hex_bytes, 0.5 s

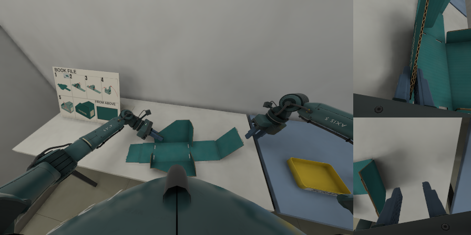R 354 457 322, -24 97 0, 97 24 3, 36. L -88 539 371, 79 58 -19, -1 -31 -95, 8. Base. Head 0 46. Camera 577, 0 72 70, 100 0 0

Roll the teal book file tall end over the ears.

80D88192180A7FF7FDAC5800800800800800800F1A800800800800800
